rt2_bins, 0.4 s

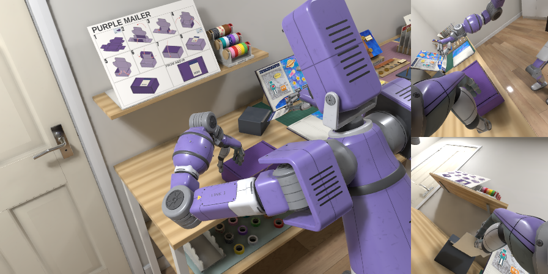R 611 -295 935, 69 39 -61, 53 31 79, 0, tips 15 43 124, 21 53 125, 4 54 125, -12 48 120. L 469 119 930, -1 14 -99, -5 99 14, 65, tips 15 -7 125, 21 -87 125, 4 -86 125, -13 -86 122. Base. Camera -371 638 1736, 73 -38 -56, -53 -84 -12

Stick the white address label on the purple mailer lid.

0 126 127 130 128 128 128 255 128 128 128 128 128 128 128 128 128 128 128 128 128 128 128 128 128 128 83 128 128 128 128 128 128 128 128 128 128 128 128 128 128 128
